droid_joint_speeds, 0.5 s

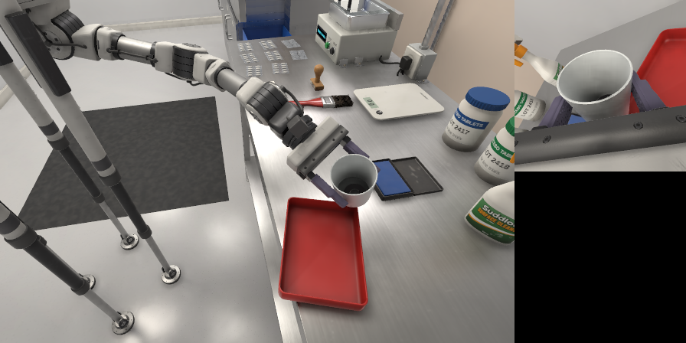R joints 56 77 73 62 139 33 -6, 260 -859 109, -13 -93 -35, -87 27 -40, 72. Torso joints 633. Camera -103 -910 481, 56 42 -71, 57 -82 -3

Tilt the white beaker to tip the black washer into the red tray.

[0.17, 0.16, 0.23, -0.27, -0.08, -0.08, 0.48, 0.37, 0.000]
